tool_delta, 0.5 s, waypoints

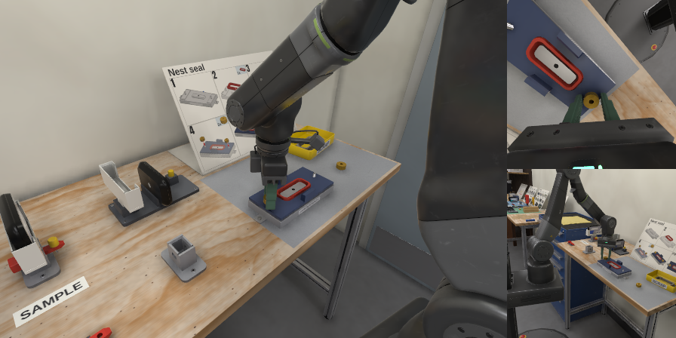R 44 393 506, 0 100 0, 5 0 -100, 34. Base. Camera 440, 1 53 85, 100 -2 0

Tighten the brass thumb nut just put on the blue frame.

R500500500500500365500 B500500500
